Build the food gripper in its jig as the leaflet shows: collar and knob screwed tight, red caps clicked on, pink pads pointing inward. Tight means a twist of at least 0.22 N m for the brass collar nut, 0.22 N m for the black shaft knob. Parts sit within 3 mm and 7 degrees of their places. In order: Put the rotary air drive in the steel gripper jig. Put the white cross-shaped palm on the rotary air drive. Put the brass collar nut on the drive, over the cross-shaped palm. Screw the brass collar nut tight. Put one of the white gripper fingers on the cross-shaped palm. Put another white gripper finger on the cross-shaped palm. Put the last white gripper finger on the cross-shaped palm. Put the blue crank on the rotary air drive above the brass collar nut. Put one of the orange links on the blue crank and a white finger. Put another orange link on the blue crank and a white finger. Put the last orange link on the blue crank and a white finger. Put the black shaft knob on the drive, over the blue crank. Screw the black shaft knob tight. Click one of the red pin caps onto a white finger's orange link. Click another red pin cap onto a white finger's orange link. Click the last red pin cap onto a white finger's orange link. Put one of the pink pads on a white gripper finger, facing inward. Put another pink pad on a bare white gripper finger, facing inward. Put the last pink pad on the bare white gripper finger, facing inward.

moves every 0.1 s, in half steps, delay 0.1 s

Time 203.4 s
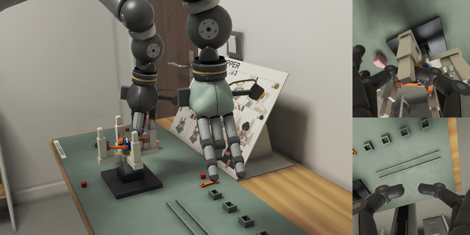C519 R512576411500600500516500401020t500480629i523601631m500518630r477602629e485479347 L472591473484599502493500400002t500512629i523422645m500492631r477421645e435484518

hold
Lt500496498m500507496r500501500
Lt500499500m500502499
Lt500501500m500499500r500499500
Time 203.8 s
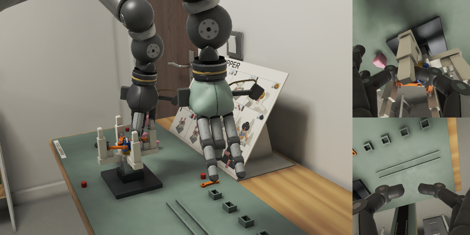C519 R512576411500600500516500401020t500480629i523601631m500518630r477602629e485479347 L472591473484599501493500400002t500512629i523422645m500492631r477422645e435484518

Lr500499500
Lt500502500m500498500
Lt500502500
Li500498499m500498500r500499499
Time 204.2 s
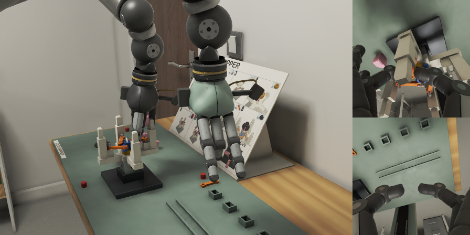C519 R512576411500600501516500401020t500480629i523601631m500518630r477602629e484479347 L472591473484599501493500400005t500513629i523422645m500491631r477421645e435484518

Lt500501500i500492496m500498500r500492496
Lt500499500i500484491m500498500r500486492
Lt500499500i500484490r500486492
Li500485490r500487491
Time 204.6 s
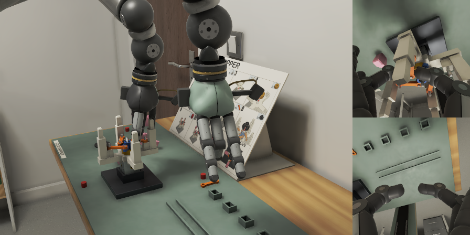C519 R512576411500600500516500401020t500480629i523601631m500518630r477602629e484479347 L472591473484599502493500400007t500514629i523412640m500489631r477412640e435484518

Li500490493r500489492
Li500493495r500491493
R496500503500498500500t500498500m500502500 L497494501i500497497
R498510519500488500500t500495500m500505500 L497474501
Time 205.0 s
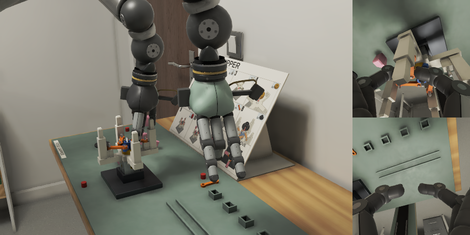C519 R512576411500600501517500401020t500480629i523601631m500518630r477602629e484479347 L472591473484599502493500400007t500513629i523399630m500488631r477399631e435484518

R499524539500476500500 L493450510499498497500i500499499
R499540564500460500500 L472440540500486487500i500496496r500499499e453456557
R501552582500448500500 L449444575499472478500i500496496e420456599
R500558595498440499500e532540597 L437458596499466479500i500496496
